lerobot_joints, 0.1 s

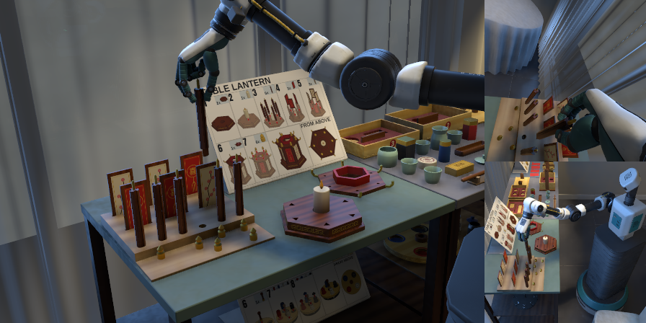R joints 90 -3 39 15 -92 -21, 717 -149 331, 0 0 -100, 87 48 1, 14, tips 15 33 125, 24 61 125, 6 62 125, -10 41 61, -22 40 55. Torso joints 332. Base. Camera 77 799 611, 47 -81 -36, -87 -48 -5
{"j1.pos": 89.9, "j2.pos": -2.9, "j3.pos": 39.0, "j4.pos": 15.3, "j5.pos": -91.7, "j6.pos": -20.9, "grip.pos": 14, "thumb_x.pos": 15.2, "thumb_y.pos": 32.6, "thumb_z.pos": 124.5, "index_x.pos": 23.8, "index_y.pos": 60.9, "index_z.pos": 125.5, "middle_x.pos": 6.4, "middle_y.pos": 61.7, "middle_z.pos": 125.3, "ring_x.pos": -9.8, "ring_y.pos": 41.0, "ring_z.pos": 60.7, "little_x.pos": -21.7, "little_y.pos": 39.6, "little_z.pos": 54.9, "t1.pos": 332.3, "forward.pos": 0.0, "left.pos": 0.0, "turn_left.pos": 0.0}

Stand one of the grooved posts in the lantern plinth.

{"j1.pos": 84.1, "j2.pos": -0.9, "j3.pos": 54.1, "j4.pos": 14.9, "j5.pos": -100.7, "j6.pos": -17.8, "grip.pos": 0, "thumb_x.pos": 15.1, "thumb_y.pos": 37.8, "thumb_z.pos": 123.0, "index_x.pos": 23.3, "index_y.pos": 58.1, "index_z.pos": 124.6, "middle_x.pos": 6.3, "middle_y.pos": 59.1, "middle_z.pos": 124.4, "ring_x.pos": -9.8, "ring_y.pos": 40.8, "ring_z.pos": 60.9, "little_x.pos": -21.5, "little_y.pos": 39.6, "little_z.pos": 54.8, "t1.pos": 332.2, "forward.pos": 0.0, "left.pos": 0.0, "turn_left.pos": 0.0}
